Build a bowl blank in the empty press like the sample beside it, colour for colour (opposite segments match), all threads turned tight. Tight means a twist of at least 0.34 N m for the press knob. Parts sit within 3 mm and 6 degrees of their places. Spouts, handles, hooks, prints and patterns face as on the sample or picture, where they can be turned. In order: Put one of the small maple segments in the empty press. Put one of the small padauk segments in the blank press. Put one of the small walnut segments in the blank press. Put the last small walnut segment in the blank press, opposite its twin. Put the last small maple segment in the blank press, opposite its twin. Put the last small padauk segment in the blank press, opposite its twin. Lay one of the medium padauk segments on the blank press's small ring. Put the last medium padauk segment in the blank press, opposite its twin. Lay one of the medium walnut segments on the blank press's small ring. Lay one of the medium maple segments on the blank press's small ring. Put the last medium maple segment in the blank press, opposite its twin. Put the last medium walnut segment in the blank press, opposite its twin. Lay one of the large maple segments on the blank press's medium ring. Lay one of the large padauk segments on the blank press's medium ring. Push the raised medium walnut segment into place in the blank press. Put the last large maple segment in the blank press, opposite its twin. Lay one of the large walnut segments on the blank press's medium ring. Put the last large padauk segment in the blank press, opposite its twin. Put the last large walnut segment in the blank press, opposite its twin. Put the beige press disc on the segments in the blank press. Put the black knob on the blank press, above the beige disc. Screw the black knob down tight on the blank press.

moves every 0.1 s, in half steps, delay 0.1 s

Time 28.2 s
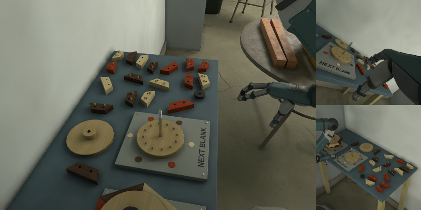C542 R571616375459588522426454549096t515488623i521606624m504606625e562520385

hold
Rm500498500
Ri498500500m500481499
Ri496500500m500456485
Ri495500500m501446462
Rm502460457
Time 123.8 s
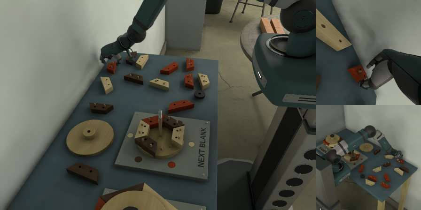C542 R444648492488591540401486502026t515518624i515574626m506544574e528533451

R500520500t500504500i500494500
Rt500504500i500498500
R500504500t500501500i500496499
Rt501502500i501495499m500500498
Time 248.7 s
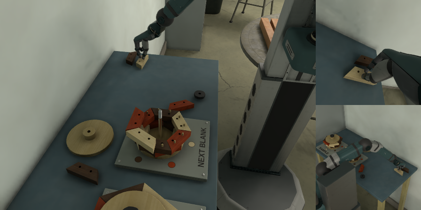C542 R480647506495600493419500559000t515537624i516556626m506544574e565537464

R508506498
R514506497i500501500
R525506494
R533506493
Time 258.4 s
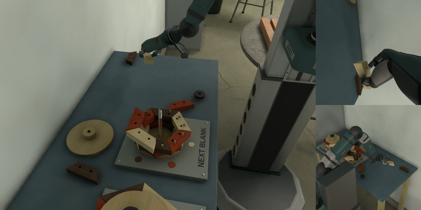C542 R489630476472579554405487472017t515525624i515569625m507545563e570513446

R543478366500476500500
R544484364501474498500
R544488364499474497500
R542490363498472499500
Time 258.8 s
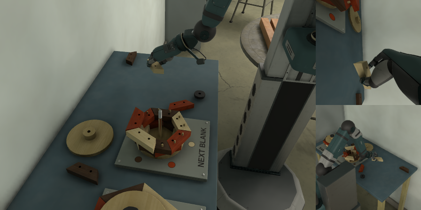C542 R498625449464579549411487456017t515525624i514569625m507545563e575504434

R543494361500472500500
R544498360500470500500
R542502363500470500500
R540506369498470499500
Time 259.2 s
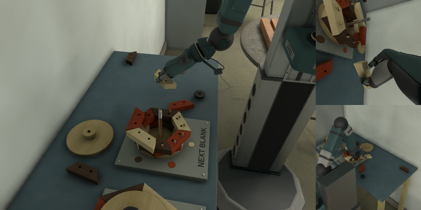C542 R506623422455579541422487439017t515525624i514569625m507545563e579499421

R537510386498474499500
R530512408498478499500
R519514436500484500500
R512514463
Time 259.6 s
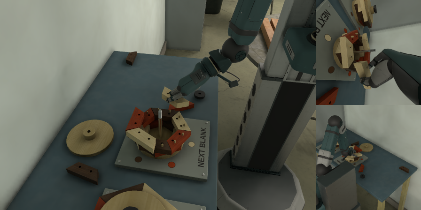C542 R513625399448579532434487426017t515525624i514569625m507545563e580500411

R506510480498496499500
hold
hold
hold
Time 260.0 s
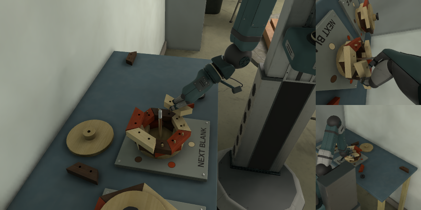C542 R514627394447580530437487423017t515525624i514569625m507545563e579501408

R500508500501500498500
R500516500500500496500
R500520500
R500518500
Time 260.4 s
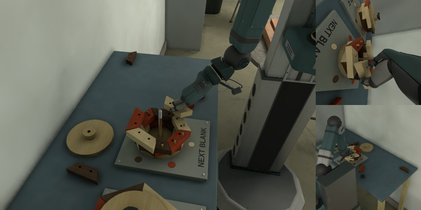C542 R515629394449581530437489423017t515525624i514569625m507545563e578502408

R500516500
R500516500
R500520500
R500524500501500498500
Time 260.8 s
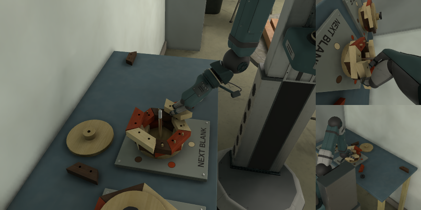C542 R515632394449580530437488423017t514525624i514569625m507545563e576505407

R498524499
hold
hold
R498512499
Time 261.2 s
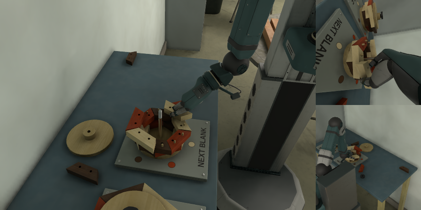C542 R515634394449580530437488423017t512525624i514569625m507545563e574506407

Rt504519495i503480495
R498504499t501507499i501493499
R498498499t500499500i500501500
R498496499t500497500i500503500
R498494499t500496500i500505500
R500484500t501492500i500509500m500499505
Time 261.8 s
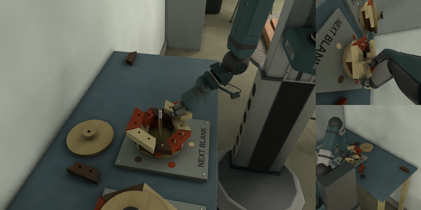C542 R515633394449581530437489423021t512522624i514571625m507545563e575506407

R498472503t502493500i501505500m500500506
R488460526499508497500t502497500m500500506
R477460554496516495500m500500506
R462472590495526492500
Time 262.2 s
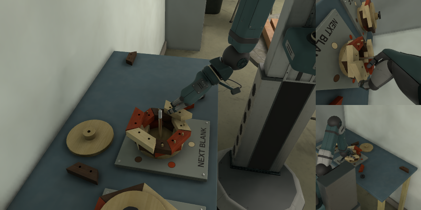C542 R514628395450581531435489425031t514516624i515578625m507545569e579501409

R449488614494534491500m500499503
R442498629492538490500m500499502
R444502633491538492500
R444504633493536493500
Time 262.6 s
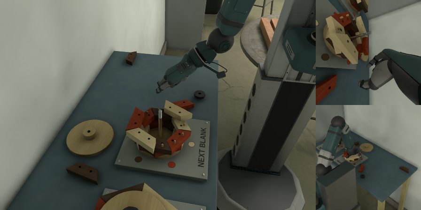C542 R505625417463585537420491441030t514516624i515578625m507543574e579499420

R445506635493534493500
R445508635493534493500t501500500
R445510635490534494500
R443510634492532495500
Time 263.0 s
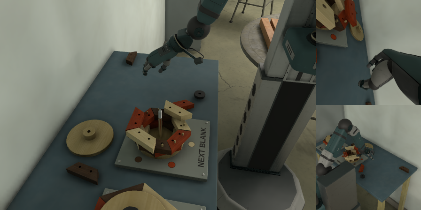C542 R494626444478590539407493464029t515516624i515578625m507543574e575503432

R445512635492530495500t500499500i500501500
R446516634492530495500
R447518632490528496500
R447522632490528496500
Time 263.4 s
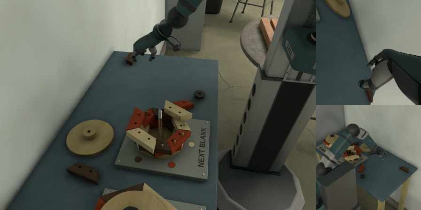C542 R483628471490593535401495486030t515516624i515578625m507543574e570512444

R447524632490526496500
R449530629490524496500
R452536621492522497500
R460542600494518498500
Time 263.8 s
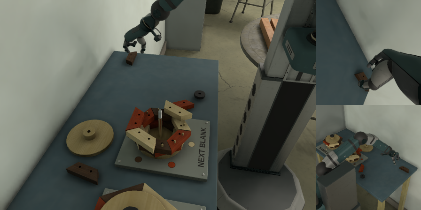C542 R472633497500596529400499505031t515515624i515578625m507543574e565528456

R471542576496514500500
R483538546
R492530521
R497516505
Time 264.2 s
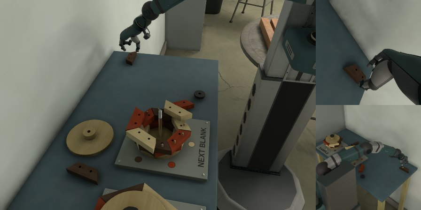C542 R466642514505597525401501515031t515515624i515578625m507543574e562548463

R499506502499502502500
hold
R500500500500500500500
R500502500
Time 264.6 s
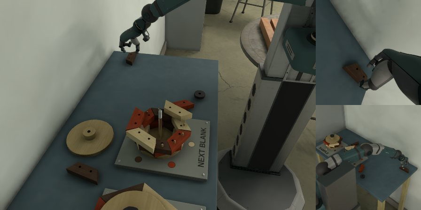C542 R466644514504597525401500516031t515515624i515578625m507543574e562551464

R500512500
R500524500t500505500i500495500
R500532500
R500530500t500505500i500495500
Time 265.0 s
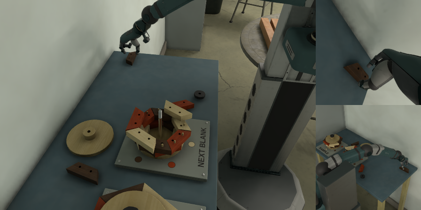C542 R466646514504597525401500516029t515516624i515577625m507543574e562553464

R500526500t500504500i500495500
R500520500t500504500i500495500
Rt500504500i500495500
Rt500504500i500501500
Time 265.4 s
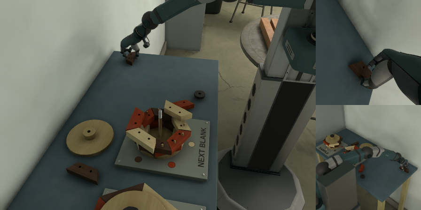C542 R466652515504597525401500516020t515522624i515571625m507543574e561558464

Rt500502499i500497499m500500499
Rm500500498
R500500500494508501500i500495499m500500497
R499500502486518503500t500503500i500496500
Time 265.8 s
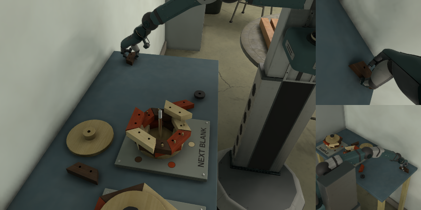C542 R466652514504597525401500516019t515523624i515570625m507543573e561558464

R501500506476534508500i500497500
R502500508466548512500m500500499
R504500509462556516500
R505500508463560521500
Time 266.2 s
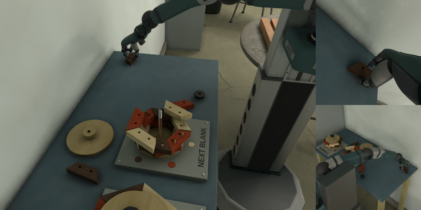C542 R466652515502600505409500542019t514522624i515569625m507543571e562560465

R506500506464560527500
R507502504466558531500
R510502504468556536500
R511504505469554542500
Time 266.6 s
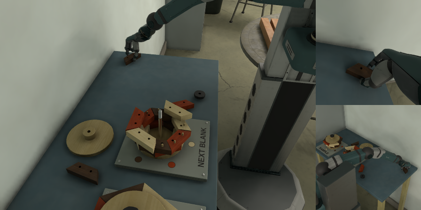C542 R466652515479596483435499576019t514522624i515569625m507543571e563557467

R511504502471550546500
R511506502473544549500
R510506499479536551500
R510506499484528547500
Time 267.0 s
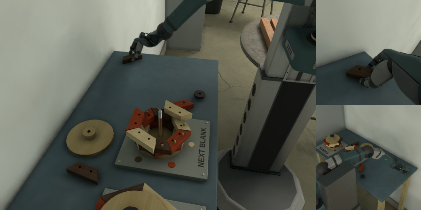C542 R467652515442579479466499594019t514522624i515569626m507543571e564552467

R506504499489518536500
R503504499492512523500t501502500i500498500
R501504498t500501500i500499500
R501504498500500500500t500499500i500501500
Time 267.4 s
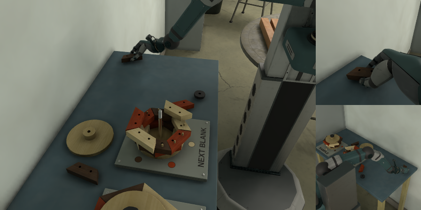C542 R467652515423562483478499598020t514522625i515570626m507543570e564554468

R498504499503494488500t500497500i500503500
R496502500506488475500t500495500i500505500
R493500500512480463500t500492500i500509500m500500502
R491496499513474456500t500494500i500506500m500500503
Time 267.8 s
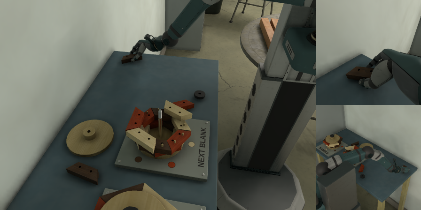C542 R467653515432571481472499596025t514518625i515574626m507543570e564553468

R491492499512476463500t501497500m500500503
R496494500509482478500
R497498501505490489500
hold
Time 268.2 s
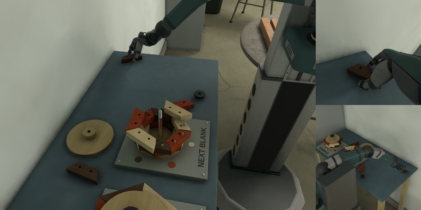C542 R467652515452585479458500591032t515514625i515579626m507543574e564552467

hold
hold
R503500499495508511500t500506500i500494500
R506502499493514519500
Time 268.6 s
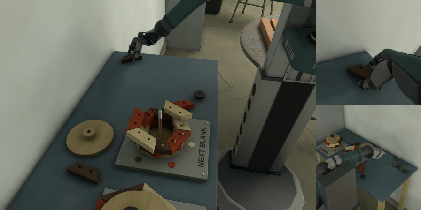C542 R466652515453585478458500591032t515514625i515579626m507543574e564552467

R504502498493512515500t500506500i500493500
Rt500505500i500493500
R500500500t500504500i500493500
Rt500505500i500498500
